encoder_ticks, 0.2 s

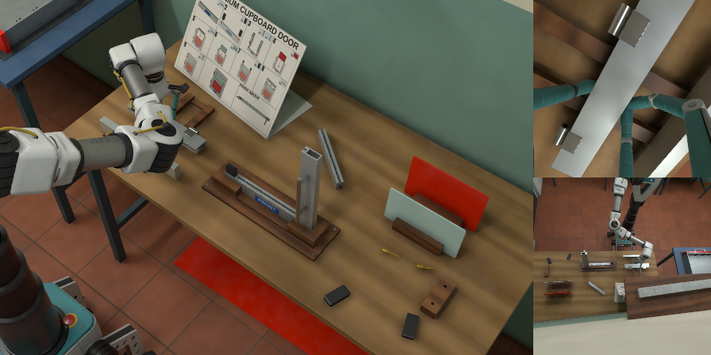R joints 58 15 -80 78 59 -85 -118, 592 -4 41, -1 0 -100, -100 1 1, 28, tips 0 -42 198, 4 9 194, -4 9 194. Torso joints 419. Base. Camera -289 -1085 1569, 48 38 -79, 62 -79 0
2704,2215,1138,2936,2720,1083,710,28,0,-42,198,4,9,194,-4,9,194,419,0,0,2048

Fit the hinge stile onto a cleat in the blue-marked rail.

2724,2230,1155,2985,2737,1043,729,54,0,23,174,-33,-20,166,34,-20,166,419,0,0,2048
